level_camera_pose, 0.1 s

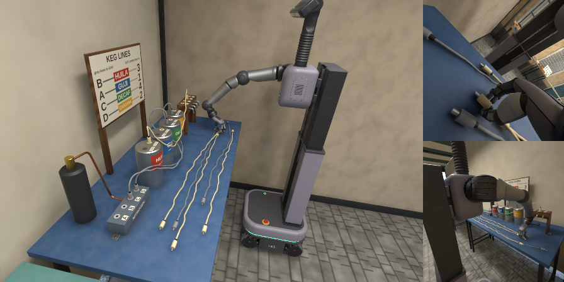R 97 710 1440, 3 100 -2, 92 -4 -38, 19, tips 12 23 105, 20 55 106, 5 55 105, -8 34 56. Base. Camera 726, 3 48 88, 100 -5 0
R524677610503600498592496462019t500500500i500500500m500500500r500500500 B500500500

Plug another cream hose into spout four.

R524677610503600498592497462014t500504500i500495500m500495500r500500499
